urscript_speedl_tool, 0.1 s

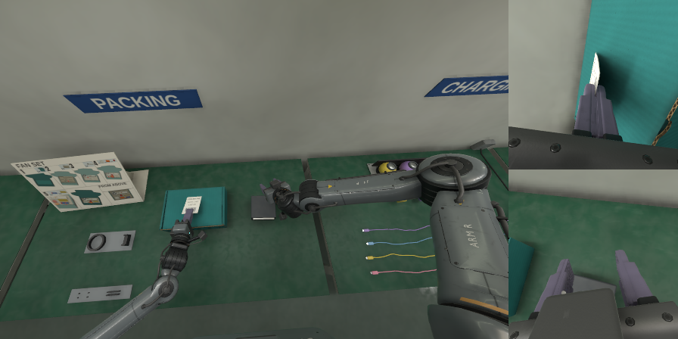R 65 704 266, -27 74 61, 92 0 40, 55. L -286 760 157, -6 47 88, 3 88 -47, 0. Base. Camera 899, 0 90 44, 100 0 0

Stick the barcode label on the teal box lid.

speedl(in_tool([0.000, 0.000, 0.000, 0.00, 0.00, 0.00]), a=5) # right
rq_move(105) # right
speedl(in_tool([0.002, 0.046, 0.009, 0.00, 0.00, 0.00]), a=5) # left
rq_move(252) # left
set_base([0.000, 0.000, 0.00])
